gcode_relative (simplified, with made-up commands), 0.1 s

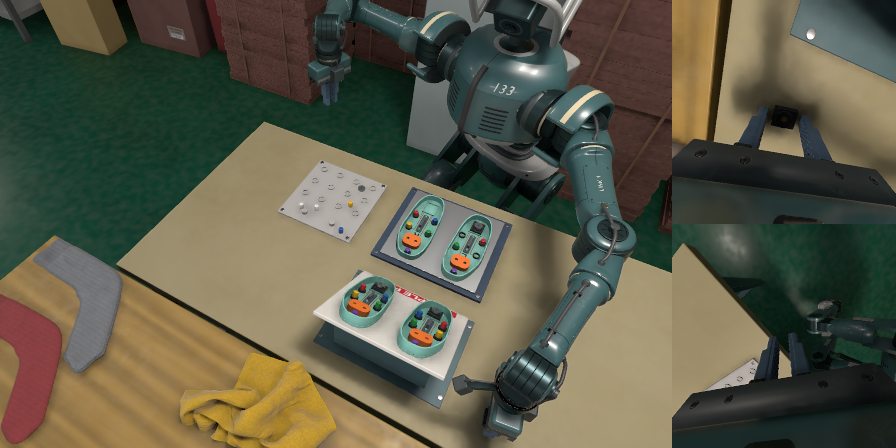R 320 -338 117, -1 0 -100, -100 -2 1, 15. L 568 516 16, 1 -1 -100, -85 -53 0, 44. Base. Camera 948 561 897, -37 -52 -77, -81 59 -1

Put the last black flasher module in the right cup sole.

T2 G91 G1 X0.0 Y0.0 Z0.0 A0.0 B0.0 C0.0 S23.2
